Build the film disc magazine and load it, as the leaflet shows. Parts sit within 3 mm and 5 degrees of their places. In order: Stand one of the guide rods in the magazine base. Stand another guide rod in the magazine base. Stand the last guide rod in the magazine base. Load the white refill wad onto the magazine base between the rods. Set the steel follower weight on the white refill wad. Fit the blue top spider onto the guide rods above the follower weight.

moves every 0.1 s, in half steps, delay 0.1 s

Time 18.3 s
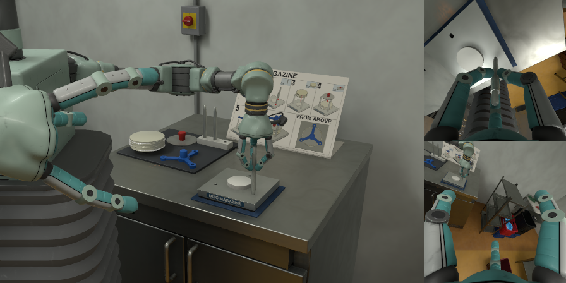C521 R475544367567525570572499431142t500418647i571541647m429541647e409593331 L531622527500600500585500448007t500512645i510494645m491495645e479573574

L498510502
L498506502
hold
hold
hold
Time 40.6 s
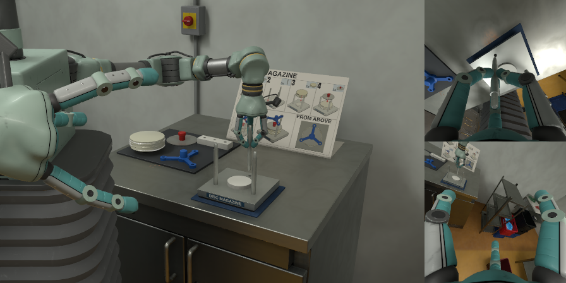C521 R475544367567525570572499431142t500418647i571541647m429541647e409593331 L531617557500600500585500447007t500510646i510494646m489493646e468569588

hold
L498498502
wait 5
L496498504
hold
hold
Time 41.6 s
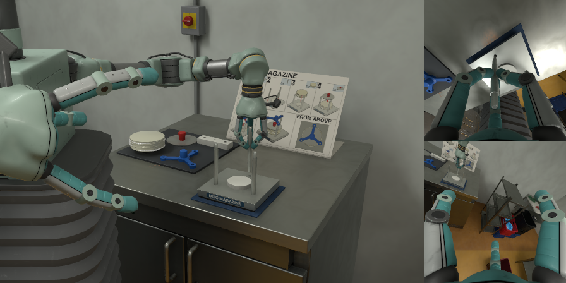C521 R475544367567525570572499431142t500418647i571541647m429541647e409593331 L531617557500600500585500447007t500510646i510494646m489493646e468569588

L498496502
L498496502
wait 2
L498500500
L500504500
L502508500
L502510500i482509488m516511489
L500512500
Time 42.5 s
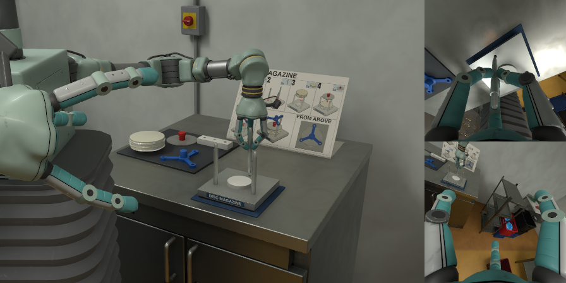C521 R475544367567525570572499431142t500418647i571541647m429541647e409593331 L531618558500600500585500447007t500510646i510494646m489493646e468570588

L498512500
L498512502
L498510502
L498512502
L498512502
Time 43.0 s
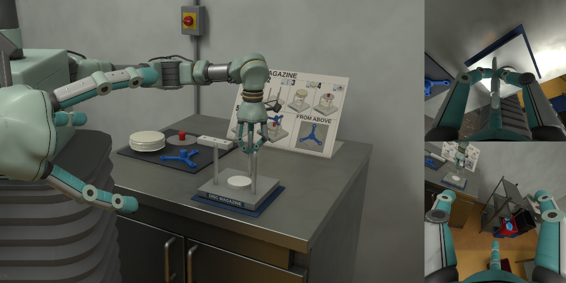C521 R475544367567525570572499431142t500418647i571541647m429541647e409593331 L532621557500600500585500447007t500510646i510494645m489494646e468572588

L498514502
L498512502
L498512502t500486492i482510488m518510488
L498508502
L498504502
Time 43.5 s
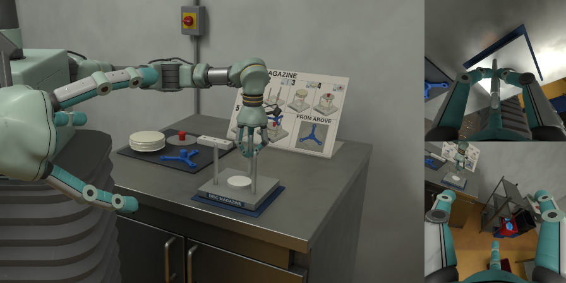C521 R475544367567525570572499431142t500418647i571541647m429541647e409593331 L532624558500600500585500447007t500510646i510494645m489494646e468573588

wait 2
L498498502
hold
Lt500489494i485509491m514509491
L498500502t500496498i494503497m506503497
L498502502t500501500i501500500m499500500
Lt500502500i502499500m498499500
Lt500503500i502498500m497498500
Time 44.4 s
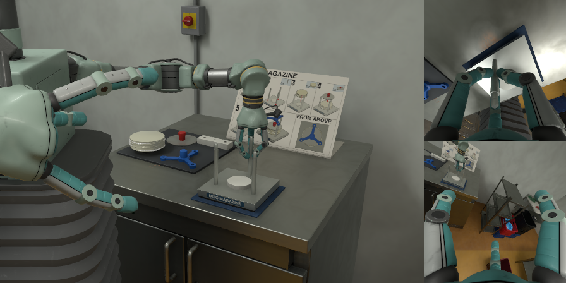C521 R475544367567525570572499431142t500418647i571541647m429541647e409593331 L532625558501600500585500447008t500511646i510494646m488493646e468574587

L496498502t500504500i503498500m497498500
L498492502t500513500i510494500m490494500
L496476502t500520501i517490501m484490501
L498456500t500526501i523487501m478487501
L498428500t500527500i525486500m475486500
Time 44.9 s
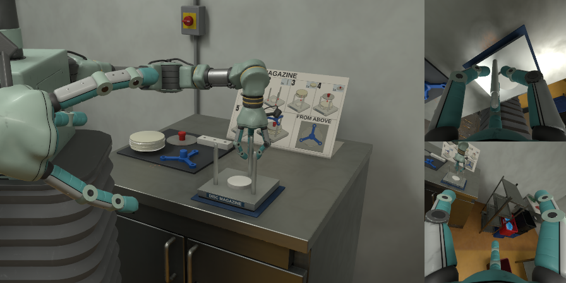C521 R475544367567525570572499431142t500418647i571541647m429541647e409593331 L532625558500600500585500447024t500520646i517490646m482490646e468573587

L496404502500500498500t500528500i526485500m474486500
L486400509503500488500t500528500i526485500m474485500
L471410519507500474500t500526500i526485500m475485500
L454438532512500465500t500522500i521488500m480488500
L440462543514500459500i514492499m487492499
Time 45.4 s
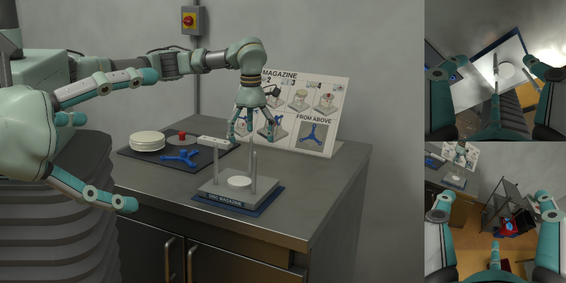C521 R475544367567525570572499431142t500418647i571541647m429541647e409593331 L531608559506600502585496447116t500566647i557467648m442467648e466564591

L429484551516498457500t500507500e407522568
L425496552518498459500t500505499
L421502554520498461500t500503499
L417504558522498467500
L407506566519496479500
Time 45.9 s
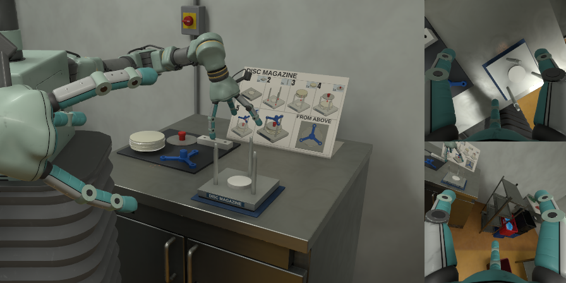C521 R475544367567525570572499431142t500418647i571541647m429541647e409593331 L518604569535593514581477446142t500582647i571459647m430459647e446567605

L398512573514494493500
L392514579512494503500
L390518583512494509500
L390520585512494511500
L390522585509492512500
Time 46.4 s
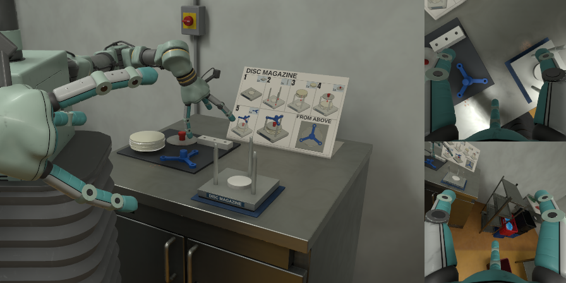C521 R475544367567525570572499431142t500418647i571541647m429541647e409593331 L498606584541588525581478446142t500582646i571459647m430459647e421564614

L390524583509492512500
L390526583509492512500
L392526581509492512500
L394528581505492514500
L402526575495494520500
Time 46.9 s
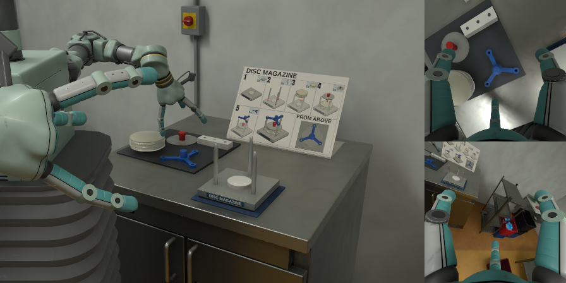C521 R475544367567525570572499431142t500418647i571541647m429541647e409593331 L476612601532589534585488449142t500582646i571459647m430459647e395555616

L413524570485494525500
L423522562475496529500
L429522559469498529500
L433522557465498526500
L435522555463498524500
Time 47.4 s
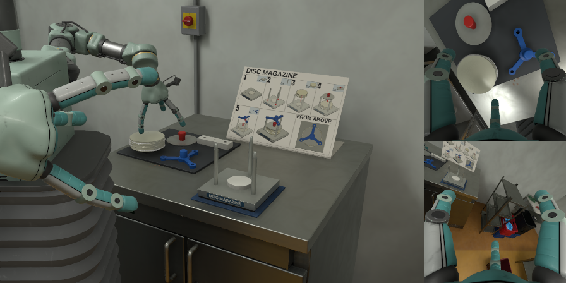C521 R475544367567525570572499431142t500418647i571541647m429541647e409593331 L457617615515596525588498453142t500582646i571459647m430459647e381548612

L440522549465498520500
L448522544471500515500
L460522532479500511500
L473522521
L483516511
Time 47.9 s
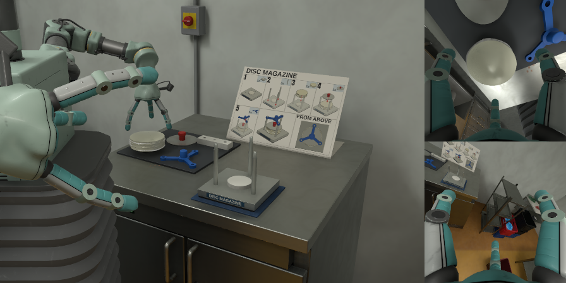C521 R475544367567525570572499431142t500418647i571541647m429541647e409593331 L446623624501600502588500453142t500582646i571459647m430459647e378546611

L492510504
L496502500500500500500e500508502
L498500500
hold
hold
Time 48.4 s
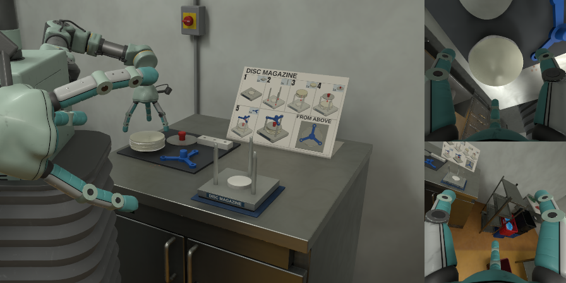C521 R475543367567525570572499431142t500418647i571541647m429541647e409593331 L444625626500600500589500454142t500582646i571459647m430459647e378547611

hold
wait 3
L498498498
L498498496
hold
hold
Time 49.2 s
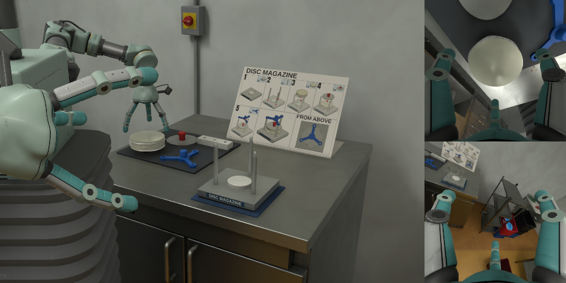C521 R475544367567525570572499431142t500418647i571541647m429541647e409593331 L444625625500600500588500453142t500582646i571459647m430459647e378547612

hold
L498504500t500496500i497502500m503502500
L498514500t500494500i496503500m504503500
L496530498i496502500
L494544496t500496500i496502500m504502500
L494554496t500496500i496502500m504502500
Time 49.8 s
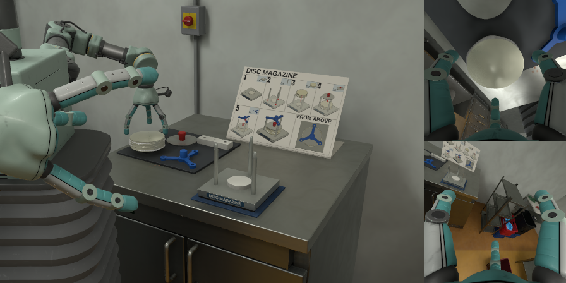C521 R475544367567525570572499431142t500418647i571541647m429541647e409593331 L444628625500600500589500454137t500577646i567462647m434462647e378547612

L496556498i496502500m504502500
L496546500t500497500i497502500m503502500
L498532500t500498500i497502500m503502500
L498516500t500497500i497502500m503502500
L498508500t500497500i497502500m503502500
